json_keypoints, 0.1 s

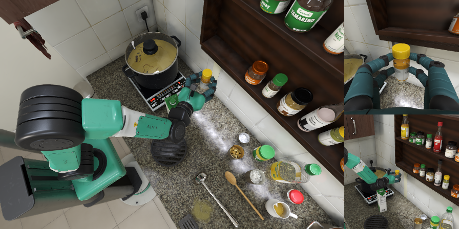R 628 -24 339, 88 42 -22, 43 -90 0, 28, tips 19 -22 146, 18 22 146, -18 23 146, -18 -23 146. Camera 361 -277 897, 15 34 -93, 84 -54 -7
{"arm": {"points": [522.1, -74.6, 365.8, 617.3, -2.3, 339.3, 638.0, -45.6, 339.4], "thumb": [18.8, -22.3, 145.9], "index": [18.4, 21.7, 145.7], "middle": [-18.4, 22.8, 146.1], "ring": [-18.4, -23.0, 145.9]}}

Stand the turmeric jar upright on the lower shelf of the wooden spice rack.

{"arm": {"points": [518.9, -49.5, 418.8, 622.6, 7.2, 392.3, 634.3, -23.8, 392.3], "thumb": [18.4, -6.4, 139.9], "index": [18.4, -0.5, 137.2], "middle": [-18.4, -1.2, 136.8], "ring": [-18.4, 1.2, 136.8]}}
